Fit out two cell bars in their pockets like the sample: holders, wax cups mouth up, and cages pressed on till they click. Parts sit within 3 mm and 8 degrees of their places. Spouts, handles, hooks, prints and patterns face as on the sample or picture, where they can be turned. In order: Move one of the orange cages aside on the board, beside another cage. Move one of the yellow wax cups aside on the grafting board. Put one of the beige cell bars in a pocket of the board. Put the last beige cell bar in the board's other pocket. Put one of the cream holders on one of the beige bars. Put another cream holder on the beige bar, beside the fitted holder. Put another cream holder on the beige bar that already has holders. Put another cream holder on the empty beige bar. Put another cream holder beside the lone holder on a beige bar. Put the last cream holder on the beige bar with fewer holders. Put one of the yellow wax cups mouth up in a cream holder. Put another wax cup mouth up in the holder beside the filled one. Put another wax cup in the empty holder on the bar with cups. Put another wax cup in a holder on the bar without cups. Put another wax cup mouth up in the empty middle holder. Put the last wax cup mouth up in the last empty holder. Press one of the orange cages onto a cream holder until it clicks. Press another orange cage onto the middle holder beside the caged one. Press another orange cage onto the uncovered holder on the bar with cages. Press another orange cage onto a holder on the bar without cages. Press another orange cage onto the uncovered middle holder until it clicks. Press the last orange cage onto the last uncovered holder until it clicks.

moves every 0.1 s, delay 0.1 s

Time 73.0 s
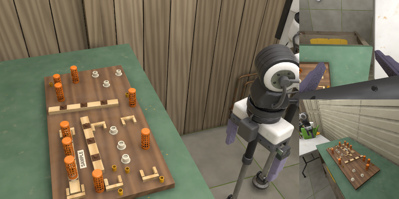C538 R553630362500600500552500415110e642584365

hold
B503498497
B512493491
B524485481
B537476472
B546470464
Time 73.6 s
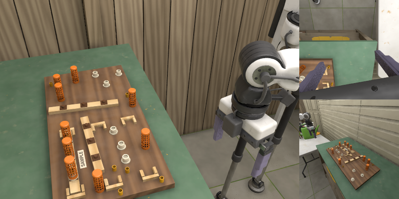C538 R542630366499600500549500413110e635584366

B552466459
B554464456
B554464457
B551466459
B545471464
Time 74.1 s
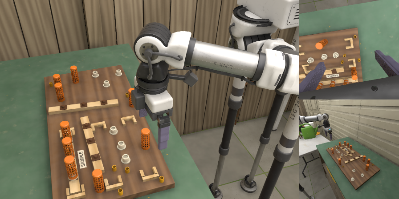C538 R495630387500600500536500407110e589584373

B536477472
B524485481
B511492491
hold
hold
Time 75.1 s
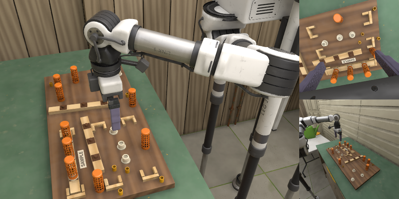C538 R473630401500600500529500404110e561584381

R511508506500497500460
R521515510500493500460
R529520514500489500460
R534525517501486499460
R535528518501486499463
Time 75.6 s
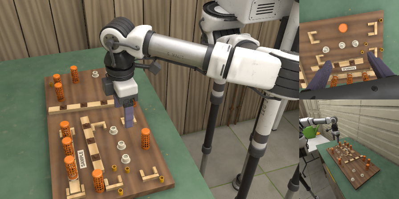C538 R482636405500600500540500408071e568586381

R531531516500487500500
R525531512500490500500
R516526507500494500500
R508519504500497500500
R502510501
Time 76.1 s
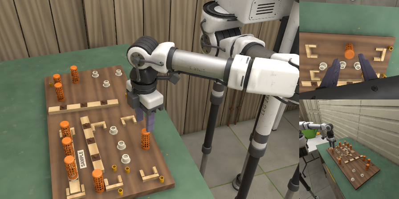C538 R495651412499600500555500417042e581592383

R500504500
hold
hold
R500508500
R500517500
R501521500
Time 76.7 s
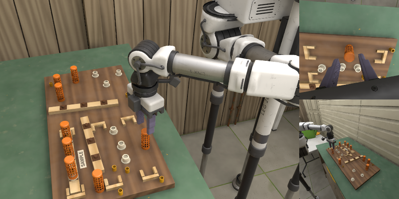C538 R495654412499600500555500417042e581594383

R500519499500500500479
R500512500
R500506500
hold
hold
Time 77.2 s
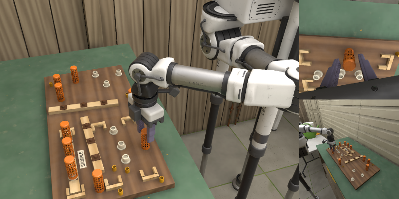C538 R495661412500600500555500417033e581596382

hold
hold
R500500500500500500495
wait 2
R499492502501499500500
R496486507501497500500
R489486522500492500500
R481492537500487500500
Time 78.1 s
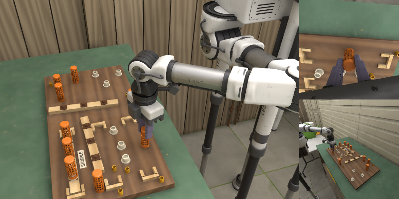C538 R494658413499600501557501418024e580595382

R476495547500483500500
R475497549500481500500
R475496550500480500500
R475497550500480500500
R474498549501481500500
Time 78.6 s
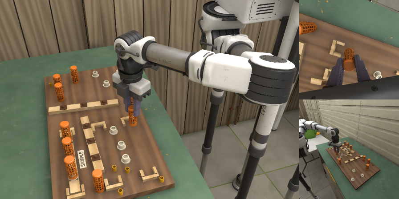C538 R484655435500600500578500437024e555587380

R477500544501483500500
R485507529501489501500
R494514512500495501500
R499513502
hold
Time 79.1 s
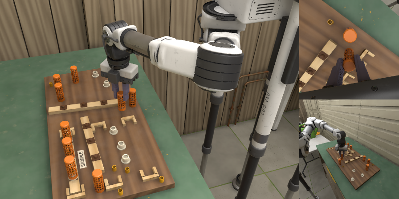C538 R474657453500600501590501457024e533583384

R500500500
hold
hold
hold
R500505500
R500508500
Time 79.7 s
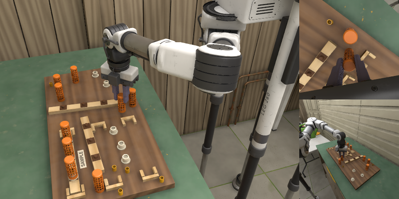C538 R475659452499600501590501457024e532584384

R500507500
hold
hold
R500500500500500500517
hold
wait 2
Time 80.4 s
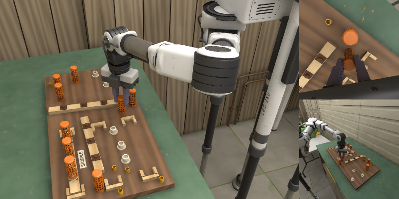C538 R475661452499600501590501457024e532585383

hold
hold
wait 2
R500493500
R500483500500500500482
R500470496500498500500
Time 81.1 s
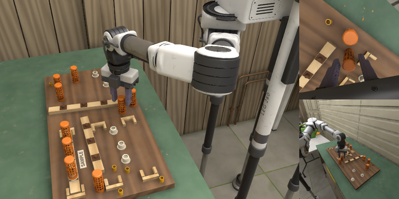C538 R475660452499600501590501457041e532584384

R500464490500496500500e514494499
R500474474500492500500e524509492
R500492458500487499500e532514490
R499504447500483499500e537513491
R499508446500482500500e536509494
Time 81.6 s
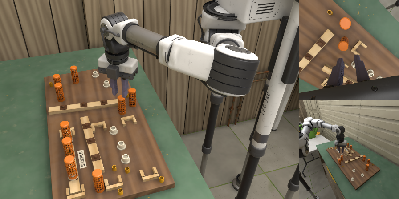C538 R474648443499600501594501467023e542585382

R500509446500483500500
R500509446500483500500
R499509446499483500500
R499508447499483500500
R499508447499483500500
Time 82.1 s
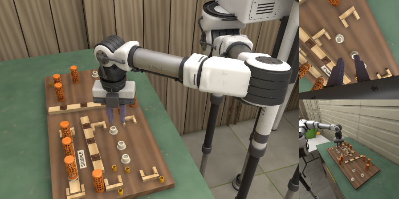C538 R474652415500600501600500497023e558589380

R499510448500483500500
R500517454500485500500
R500524464500488500500
R500525479
R499521492
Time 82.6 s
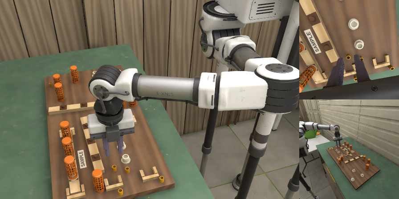C538 R474660392500600501597500523023e564593379

R499512499499500501500
hold
hold
hold
R500504501
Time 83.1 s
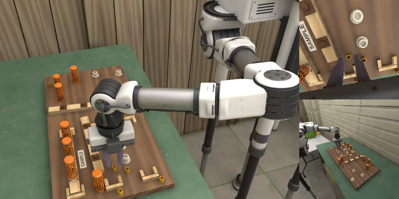C538 R474666390499600501597501525023e564596379

R499509501
R499512501
R500510500500500500486
R500507500
R500503500
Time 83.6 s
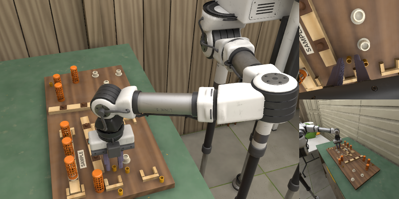C538 R474670390499600500597501525023e563598378

hold
R500500500
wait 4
R501492500
R503483498
R512473492
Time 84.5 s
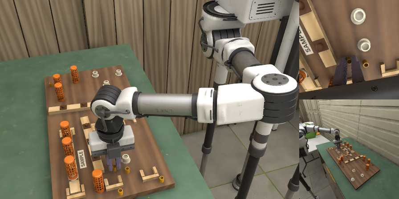C538 R474670390499600500597501525011e563598378

R523472486500500499500
R530488481
R529510481
R520523487
R508521494
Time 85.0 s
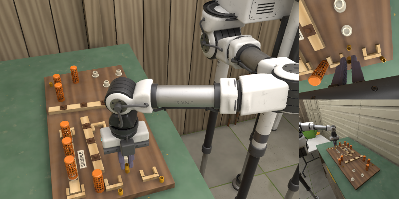C538 R484662383500600500597500525011e575594381

R502513499
R500505499
hold
hold
hold
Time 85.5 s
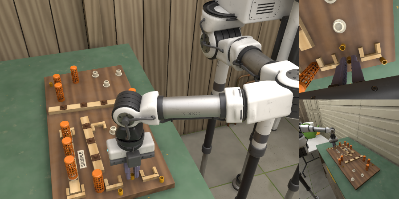C538 R486668381500600500597500525011e577597381

R500504500
R500508500
R500507500
hold
hold
R500500500500500500508
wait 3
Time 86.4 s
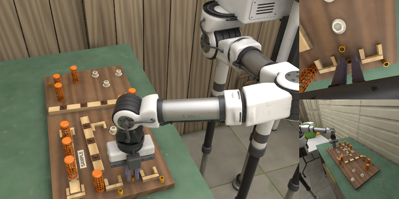C538 R486670381500600500597500525011e576598381

hold
hold
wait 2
R500491500
R498482502500500500522
R489475512500499500500
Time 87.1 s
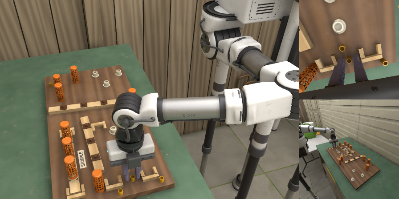C538 R486668381500600500597500525019e576598381

R478476524500498500500
R467484534500498500500
R461494539500497500500
R458500542500497500500
R458501543500497500500
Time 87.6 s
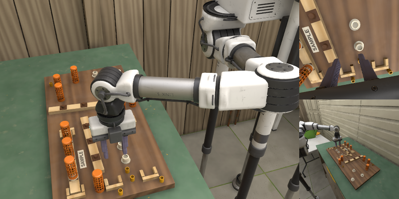C538 R472660395500600500596500529041e564592379

R459501542500497500500
R462502539500497501500
R472507529500498501500
R483511518
R493508507
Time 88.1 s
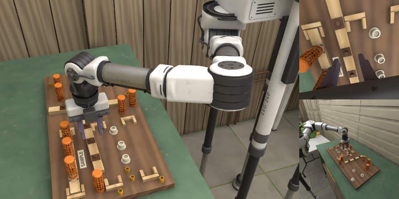C538 R454663414500600500594500533041e538592380

R497503502
hold
R500500500
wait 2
R500507499500499500500
R500513499
R500517499
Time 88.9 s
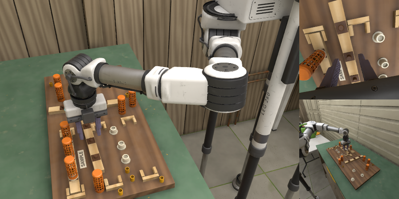C538 R454664415500600500594500533041e537593380

R500515499500500500479
R500510500
R500505500
hold
hold
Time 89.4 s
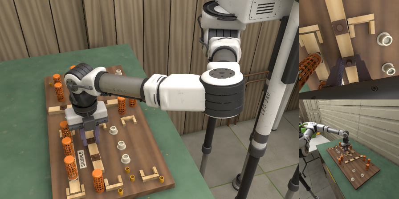C538 R454671415500600500594500534025e536596380

hold
R500501500500500500493
R500501500500500500504
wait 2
R501492500
R502482499
R508468494500501500500
R517464488500502500500
R526481480500503500500
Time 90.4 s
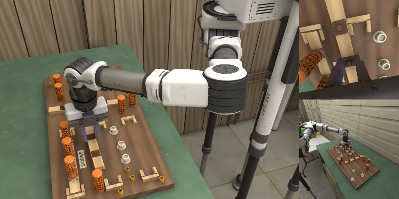C538 R456662413500600500594501533025e541591380

R530505476500504499500
R522520482
R510521491500501500500
R503514499
Re501506499
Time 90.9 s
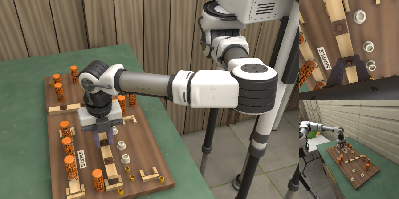C538 R465665405500600500596500529025e552594378

R500500500
hold
hold
R500504499
R499508499
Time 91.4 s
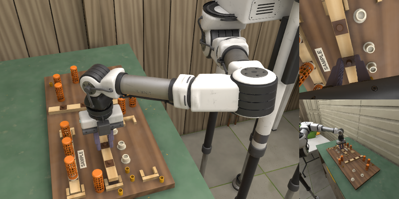C538 R466666405500600500596500529025e552595378

R499509499
R500508499
R500508500
R500508500
hold
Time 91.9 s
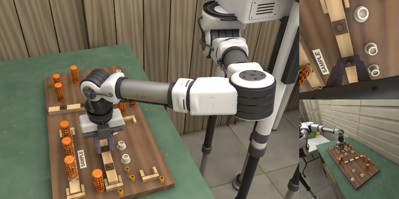C538 R465669405500600499596501529025e551596378

R500502499500499500500
hold
hold
R500501500500499500516
R500500500
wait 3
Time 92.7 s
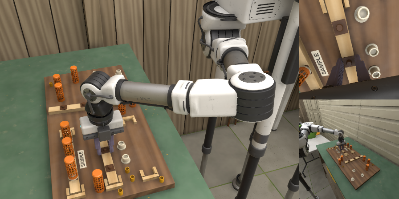C538 R465671405500600500596500529029e551597378

hold
hold
hold
R500492501
R499483502500499500500
R496474508499494500500
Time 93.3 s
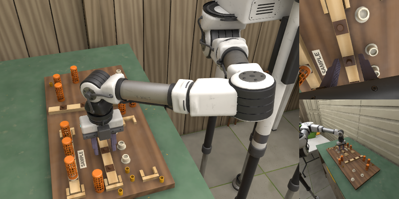C538 R465669405499600500595500530041e551597378

R493472514500489500500
R490481521500484500500
R490492522500482500500
R489500524500481500500
R489501523500481500500
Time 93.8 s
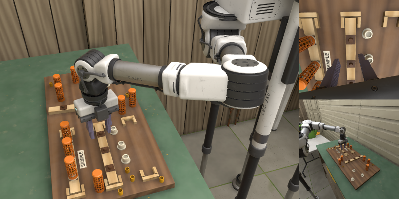C538 R461660414499600500586501551041e546590380

R488501524500481500500
R488500524500481500500
R489501524500481500500
R489501523500481500500
R489500523500482500500
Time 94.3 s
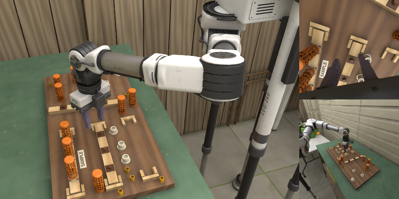C538 R456660426500600499564501577041e535587382

R489500523500482500500
R489500523501481500500
R488501523501481501500
R488501523500481501500e479499508
R489501523500481500500
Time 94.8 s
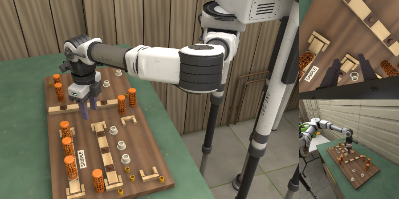C538 R450660437500600500536500593041e524585386

R489500523500481500500
R489500523500481500500
R489500523500481500500
R489500523500482500500
R489502523500482500500
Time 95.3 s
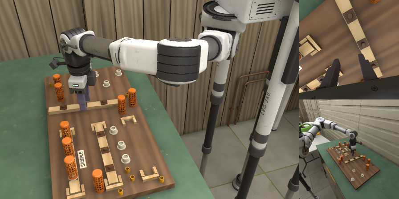C538 R444661449500600500503500600041e513584391

R490503521500483500500
R492507516500487500500
R495509510500492501500
R497507504500496501500
hold
